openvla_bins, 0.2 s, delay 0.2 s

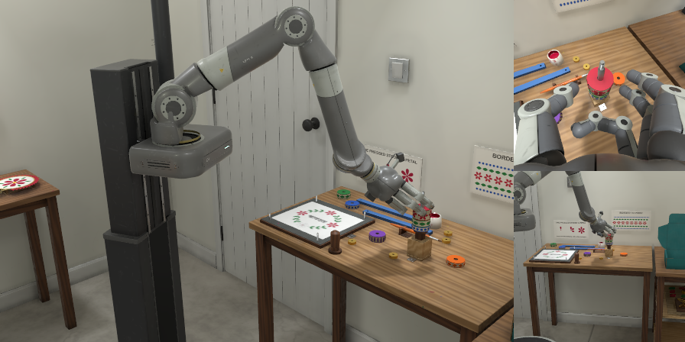R 474 104 1712, 76 53 38, 24 31 -92, 72, tips 0 -49 176, 30 55 178, 0 47 179, -30 -25 119. Base. Camera 853, -3 -94 -33

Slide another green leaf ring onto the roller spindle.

111 119 160 128 121 126 121 128 128 128 128 128 128 128 128 128 128 128 128 128 128 128
